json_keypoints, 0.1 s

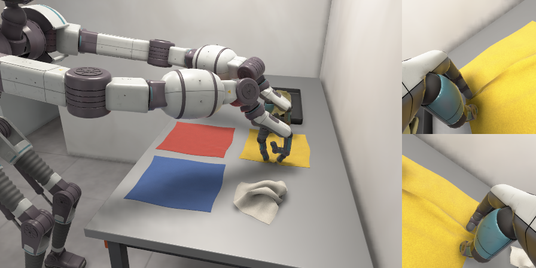R 1041 2 881, -1 1 -100, 100 1 -1, 11, tips 22 36 153, 23 80 154, 9 55 92. L 1041 221 879, 0 -1 -100, -100 1 0, 3, tips 22 -41 152, 24 -75 153, 9 -53 90. Base. Camera 1038 -982 1435, -22 87 -44, 97 24 0
{"right": {"points": [1041.6, 1.4, 1000.5, 1024.8, 2.0, 880.7, 1056.3, 2.3, 880.4], "thumb": [21.6, 35.7, 153.2], "index": [23.3, 80.5, 154.2], "middle": [8.6, 54.5, 92.3]}, "left": {"points": [1041.0, 222.0, 999.3, 1029.0, 221.2, 879.3, 1052.1, 221.0, 879.3], "thumb": [22.2, -40.7, 151.7], "index": [24.1, -75.0, 153.0], "middle": [8.8, -53.4, 89.6]}, "base": [0.0, 0.0, 0.000]}

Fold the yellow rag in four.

{"right": {"points": [1042.5, 1.9, 992.7, 1029.0, 2.2, 872.9, 1051.1, 2.4, 872.5], "thumb": [22.1, 43.1, 151.2], "index": [24.3, 72.7, 152.7], "middle": [8.6, 53.5, 88.9]}, "left": {"points": [1042.0, 222.1, 994.9, 1030.7, 221.4, 875.0, 1050.7, 221.3, 874.8], "thumb": [22.7, -51.2, 148.7], "index": [25.6, -65.1, 150.0], "middle": [8.8, -53.5, 85.7]}, "base": [-0.1, 0.0, 0.000]}
